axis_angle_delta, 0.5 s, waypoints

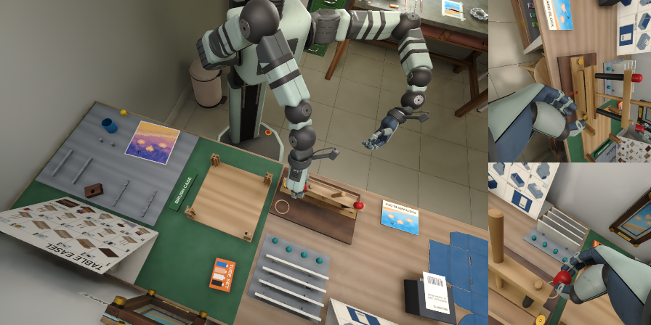R 581 -88 255, 6 40 -92, 68 -69 -25, 18, tips 12 24 104, 20 54 105, 5 54 105, -9 36 47. L 512 225 243, 13 -99 -4, -35 -8 93, 20, tips 12 -23 105, 18 -55 105, 3 -55 105, -10 -56 102. Base. Camera 730 -371 962, -38 18 -91, 35 93 3

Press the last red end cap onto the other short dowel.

right position: 0.7 1.3 0.3; rotation: 0.05 -0.16 0.99 2.5; gripper: 0.3; thumb: 0.3 1.6 -0.5; index: -0.2 -0.9 -0.2; middle: 0.0 -0.9 -0.4; ring: 0.0 -0.1 0.1
left position: 0.0 0.0 0.0; gripper: 1.9; thumb: 0.0 0.0 0.0; index: 0.0 0.0 0.0; middle: 0.0 0.1 0.0; ring: 0.0 0.0 0.0
